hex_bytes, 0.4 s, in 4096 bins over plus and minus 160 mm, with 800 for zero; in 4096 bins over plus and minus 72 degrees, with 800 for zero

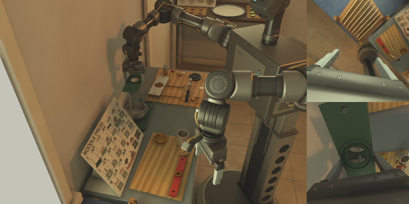R -140 894 1350, 0 100 0, 98 0 -19, 88. L 142 698 570, 0 100 0, -31 0 95, 110. Base. Camera 1168, -2 61 79, 100 4 0

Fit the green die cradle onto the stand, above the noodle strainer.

7C77B38488008008004B0800800800800800800000800800800
